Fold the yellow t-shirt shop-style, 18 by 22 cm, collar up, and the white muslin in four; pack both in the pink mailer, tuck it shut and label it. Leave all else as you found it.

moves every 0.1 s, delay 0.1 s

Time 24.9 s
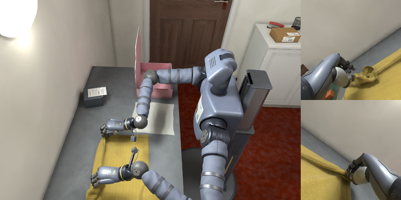C545 R438758436444583501417444502000t515542623i521554626m504554625r488549622l472551610e500718514 L443745366455589501589545498010t513466622i523441628m504440626r488440622l472437609e551727318

L490500508500500493500t501504501i499493499m500496500r500496500l500496500
L490500508499500492500i500497498
L489501510499500491500t501503501i500496499m500497500r500497500l500497500
L488504511500500490500t501503501i499497499m500497500r500497500l500497500
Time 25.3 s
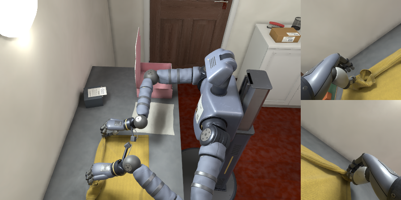C545 R438758436444583501417444502000t515542623i521554626m504554625r488549622l472551610e500718514 L438746370466594501594534498021t514471623i522436627m504435625r488435622l472433609e540735324

L489507510500500490500
L491509508499500491500t501502500i499498499m500498499r500498500l500498500
L493511505500500492500m500499500
L496512503500500493500t500501500
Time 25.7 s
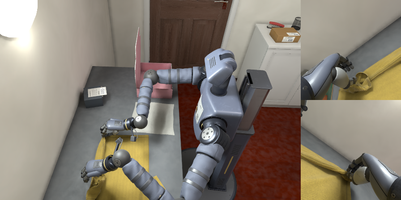C545 R438758436444583501417444502000t515542623i521554626m504554625r488549622l472551610e501718514 L434749374481598500598519497026t515474624i521433626m504433625r488432622l472430609e528738331

L498512502500500496500
L499513501500500498500
L499513500
L499511500499500499500
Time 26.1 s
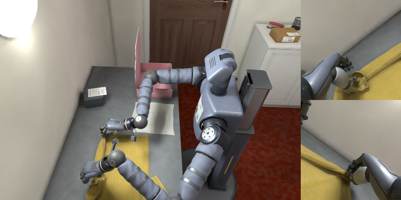C545 R438758436444583501417444502000t515542623i521554626m504554625r488549622l472551610e501718514 L433754375488599501599512497028t515475624i521432625m504432625r488431622l472429609e526740333

L500509500
L500507500500500499500
L500504500
hold
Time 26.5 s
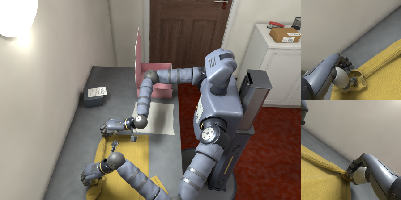C545 R438758436444583501417444502000t515542623i521554626m504554625r488549622l472551610e500718514 L433759375489599500599511497028t515475624i521432625m504432625r488431622l472429609e526741334

hold
Lm500501500r500501500l500501500
Lt500498500i500501500r500502500l500502500
L500501500t501492498i500504499m501502499
Lt500497500i500501500
Lt501493498i500504499m500503499
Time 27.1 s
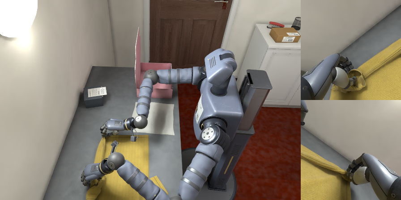C545 R438758436444583501417444502000t515542623i521554626m504554625r488549622l472551610e500718514 L433759375490599500599510497025t515473624i521433625m504433625r488433622l472431609e526741334

Lt500502500i500499500m500500501r500502500l500502500
Lt500496499i500502500m500501500
Lt499503501i500498500m500499500r500502500
Lt500496500i500502500m500501500
Lt501490498i500505499m500503499
Lt501487496i500507498m500504499
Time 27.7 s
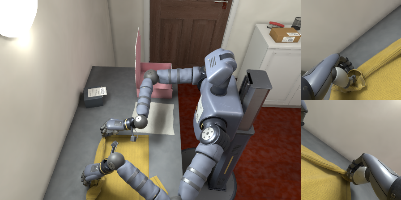C545 R438758436444583501417444502000t515542623i521554626m504554625r488549622l472551610e500718514 L433759375490599500599510497019t515469623i521435625m504434625r488435622l472433609e526741334

Lt500503501i500498500m500500501
Lt499503502i500499501m500500501r500505500l500505500
Lt500500501i500500501m500501500
Lt500495499i500503500
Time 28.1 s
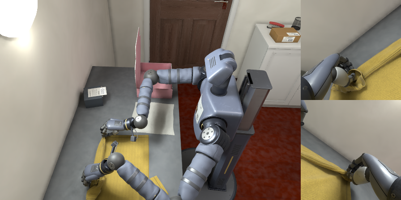C545 R438758436444583501417444502000t515542623i521554626m504554625r488549622l472551610e501718514 L433759375490599500599510497013t516464623i521437624m504436625r488437622l472434609e526741334

Lt499504501i500500501m500501500r500499500l500499500
Lt499502501i500499500r500502500l500502500
Lt500497500i500502500m500502500
Lt501491497i500504498m500503499
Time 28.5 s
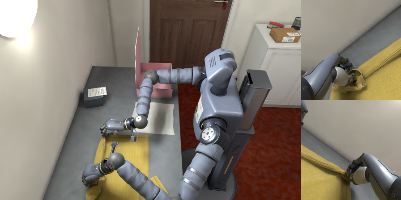C545 R438758436444583501417444502000t515542623i521554626m504554625r488549622l472551610e501718514 L433759375490599500599510497011t515464623i521439625m504438625r488440622l472437609e526741334

L501501501t501490497i500505499m500503499r500502500l501502500
Lt501490497i500505499m500504499
L500500500t501493498i500504499l500502500
Li500505499r500501500
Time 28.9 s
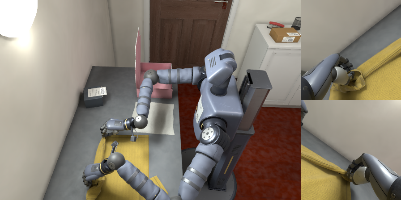C545 R438758436444583501417444502000t515542623i521554626m504554625r488549622l472551610e501718514 L433760375490599500599510497000t516455621i521442624m504442624r488443622l473441609e526742334

Lt501493497i500506498m500502499r500502500l500502500
Lm500502500
L500501500
Li499506498r500501500l500501500
Lt501492497i499507498
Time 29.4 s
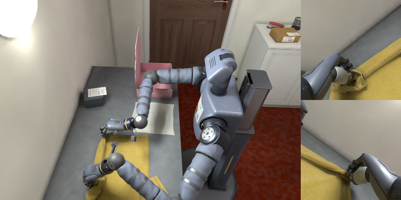C545 R438758436444583501417444502000t515542623i521554626m504554625r488549622l472551610e500718514 L433760375490599500599510497000t516455621i521442624m504444624r488445622l473443609e526742334

hold
Lm500502499r500501500l500501500
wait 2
L502496500500500501500
R501500500 L504491500500500503500
L505488499500500505500
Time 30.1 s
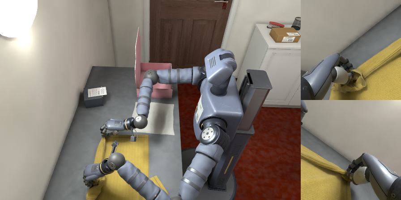C545 R438758436444583501417444502000t515542623i521554626m504554625r488549622l472551610e501718514 L433759375489599500599511497000t516455621i521442625m504445624r488446622l472444609e527741333

R501500500 L506487498500500505500
R501501500 L509488498500500506500
L511488498501500507500
R502501500 L514488497501500508500
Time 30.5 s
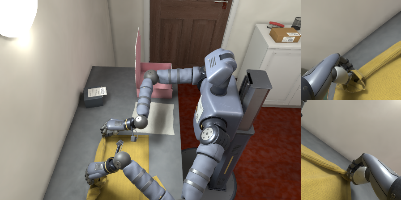C545 R438758436444583501417444502000t515542623i521554626m504554625r488549622l472551610e501719514 L436754374480598500598520497000t516455621i521442625m504445624r488446622l472444609e531740330

L515490497500500509500
L516494497500500509500
R501500501 L517497497501500509500
R502501501 L517500498501500508500
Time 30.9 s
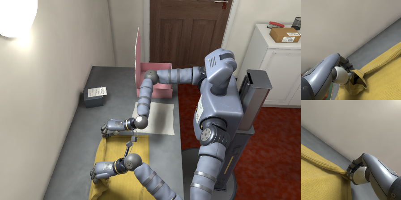C545 R439758436444583501417444502000t515542623i521554626m504554625r488549622l472551610e501719514 L442750373467594501594533498000t516455621i521442625m504445624r488446622l472444609e540736324

L515502498500500507500
L512503498500500505500
R500500500 L510504499500500504500
hold
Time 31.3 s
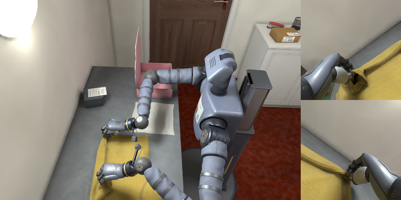C545 R439758436444583501417444502000t515542623i521554626m504554625r488549622l472551610e501719514 L448751372458591501591542498000t516455621i521442625m504445624r488446622l472444609e551729318

hold
L500500500
L500500500500500500500
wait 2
R502500500 L504501500
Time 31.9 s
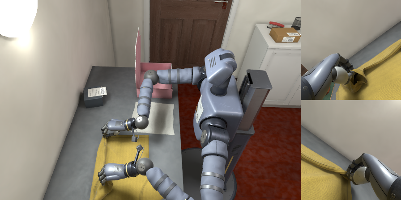C545 R439758436444583501417444502000t515542623i521554626m504554625r488549622l472551610e501719514 L449751372456590501590544498000t516455621i521442625m504445624r488446622l472444609e553727317

R503501500 L507501499
R504501500 L510501499
R504501500 L511502499
R504501500 L512503499500500499500
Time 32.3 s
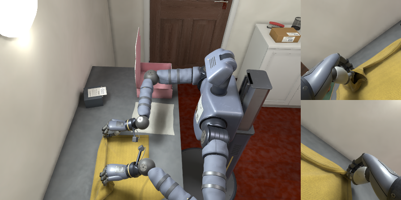C545 R440759436444583501417444502000t515542623i521554626m504554625r488549622l472551610e501719514 L451751372456590501590544498000t516455621i521442625m504445624r488446622l472444609e555721316

R504502500 L512504499
R505502500 L512505500500500499500
R505502499 L513507500
R504503499 L512507499500500499500
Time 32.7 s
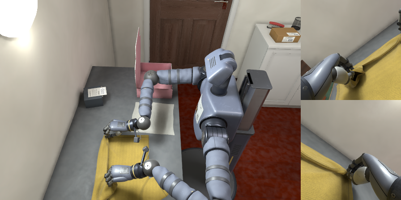C545 R442760436444583501417444502000t515542623i521554626m504554625r488549622l472551610e501720514 L457753371457590501590543498000t516455621i521442625m504445624r488446622l472444609e557703315

R504503499 L511508499500500498500
R504503500 L510508500
R503503500 L508508499
R503503500 L507507499
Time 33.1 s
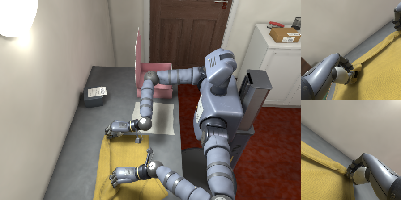C545 R444761435444583501417444502000t515542623i521554626m504554625r488549622l472551610e501721514 L462757371459591501591541498000t516455621i521442625m504445624r488446622l472444609e558697316

R502503499 L505506500500500499500
L503503500
L501501500
hold
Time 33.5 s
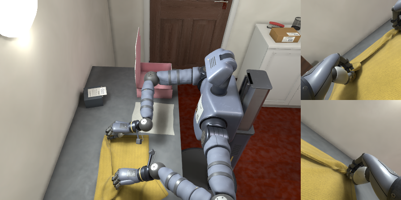C545 R445762435444583501417444502000t515542623i521554626m504554625r488549622l472551610e501722514 L464759371460591501591540498000t516455621i521442625m504445624r488446622l472444609e559696316

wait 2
R501500501
R502500501500500499500t501511497i499492497m500497499 L501501500500500498500t501495498i500506498m500501500
R503499500500500498500t501503499i499498498m500501499r500505500l500505500 L503502500500500496500t500496499i500505499
R503499500500500497500t500494501i500504499m500505500r500508500l500507500 L503501500500500496500t500499500i500503499m500499500r500499500l500499500
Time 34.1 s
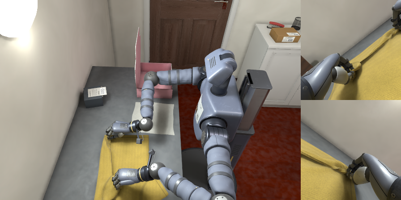C545 R445762435445583501417445502000t515542623i521555626m504554625r488550622l472552610e501722514 L464760371462592501592539498000t516455622i521442625m504444624r488446622l472444609e559695316

R503499500t500492501i500504500r500508500l500509500 L503502500500500496500t500507502i500499500m500496501r500494500l500494500
R503499500500500498500t500488502i500508501m500507501r500509500e499494499 L503502500500500495500t499513502i500496500m500493501r500491500l500493500
R503499500500500497500t500492501i500505501l500507500e499494498 L503502501500500495500t499513502m500495501r500493500l500493500
R503498500t500494500i500505500m500505500r500507500l500507500e500498500 L503502501500500496500t499511501i500494500m500494500r500493500l500493500
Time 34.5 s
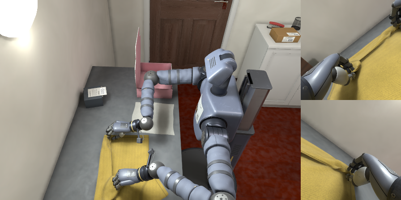C545 R447762435448585501415448502013t515533624i521561626m504561625r488560622l472561609e501721514 L466761371468595501595532498009t515464624i521440625m504439625r488440622l472438609e558693317

R503499500500500498500r500504500 L503501500500500496500m500497500r500496500
R503500500500500497500t500496500i500504500m500504500r500505500l500505500 L503501500499500495500t500505500i500495500m500495500r500495500l500495500
R504499500500500497500 L503502500499500495500
R506498500500500497500 L504501500500500496500l500498500
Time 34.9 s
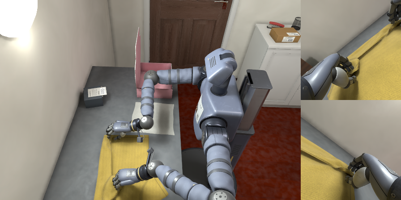C545 R448762435451587501413451502023t515528624i521566626m504566625r488566622l472568610e501720514 L467762371475597500597525498023t514472624i521434625m504434625r488433622l472432609e557691317

R507498500500500496500i500501500 L506498500500500496500
R509496500499500494500 L507496500500500496500
R510495500499500492500 L508494500500500496500
R508494500500500491500 L508493500500500495500
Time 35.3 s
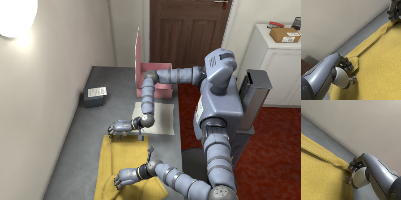C545 R452761435458591501409458502025t515526624i521567626m504567625r488568622l472569610e501720515 L470761371481598500598519498025t514473624i521433625m504433625r488432622l472431609e557686319

R507493500500500491500 L508492499500499494500
R505492500500500490500 L508491499500497494500
R504492500500500490500 L507489499500496494500e501472514
R504491500499500490500e499491500 L506488498500496495500e501472515
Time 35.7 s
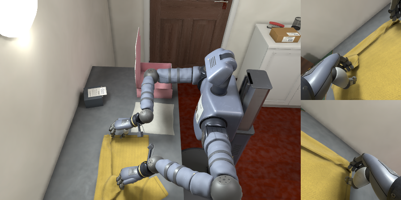C545 R455758435472596501404472502026t515526624i521567626m504567625r488568622l472569610e501718515 L474757370489599500599511501025t514473624i521433625m504433625r488432622l472431609e558676322

R503490501499500490500t500501500r500499500 L505488498500496496500e502476513
R502488501500500490500 L504487498500496496500e503480512
R503489500500500490500 L503488498500496496500e503481513
R502489500500500491500 L502489498500497497500
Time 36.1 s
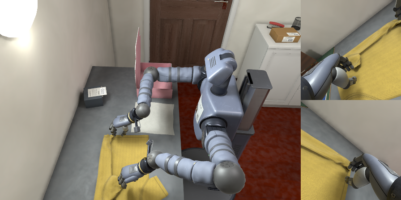C545 R457753435487599500401487502025t515527624i521567626m504567625r488567622l472569610e500714515 L476752369496600500600504507025t514473624i521433625m504433625r488432622l472431609e559665328

R501490501500500492500 L502490498500497497500
R500491501500500493500 L502491498
R500492500499500494500 L501492499500498498500
R501495500
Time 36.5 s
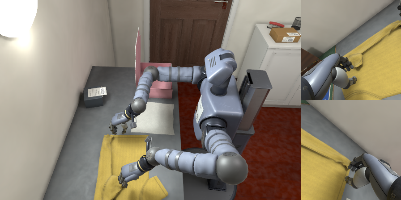C545 R458749435498600500400498502025t515527624i521567626m504567625r488567622l472569610e500712514 L477748369499600500599501511025t514473624i521433625m504433625r488432622l472431609e560659333

L500499500
hold
hold
R500500500 B496500500
B484500500
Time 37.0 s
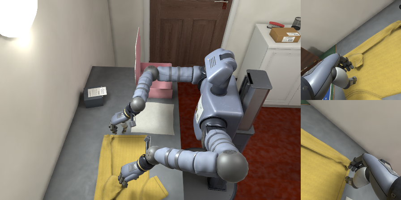C545 R458748435500600500400500502025t515527624i521567626m504567625r488567622l472569610e500711514 L477747369500600500599500512025t514473624i521433625m504433625r488432622l472431609e560658334

B468500500
B455500500
B450500500
B452500500
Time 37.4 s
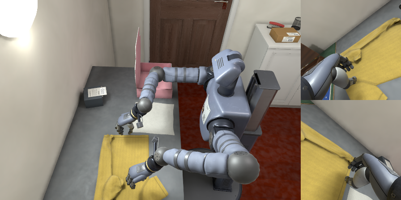C545 R470749434500600500400500502025t515527624i521567626m504567625r488567622l472569610e512711512 L489747367501600500599499512025t514473624i521433625m504433625r488432622l472431609e572658333

B460500500
B474500500
hold
hold
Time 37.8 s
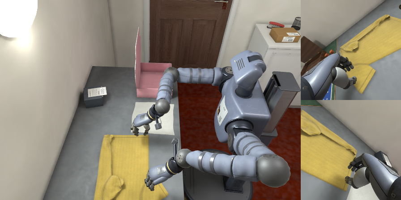C545 R488748432500600500400500502025t515527624i521567626m504567625r488567622l472569610e530711511 L508747365500600500599500512025t514473624i521433625m504433625r488432622l472431609e590658331

hold
hold
hold
hold
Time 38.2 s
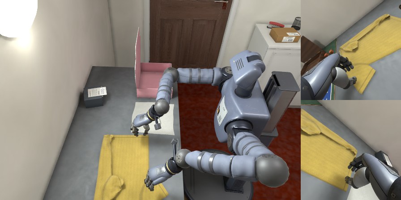C545 R487749432500600500400500502025t515527624i521567626m504567625r488567622l472569610e530711511 L506747365500600500599500512025t514473624i521433625m504433625r488432622l472431609e590658331

hold
R501504502 L501504498500501500500
R504506504 L505507497500502500500
R507509506 L508510495500503500500
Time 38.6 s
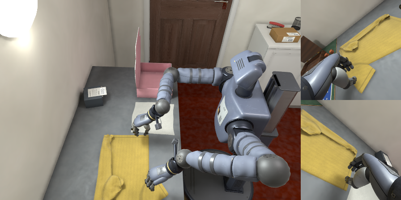C545 R488749432500600500400500502025t515527624i521567626m504567625r488567622l472569610e530712511 L507748365500600500599500511025t514473624i521433625m504433625r488432622l472431609e590658330

R507511506 L508512494500504500500
R506512506 L508513494500505500500
R506513506 L508515494500505500500
R506515505 L507515495500506500500
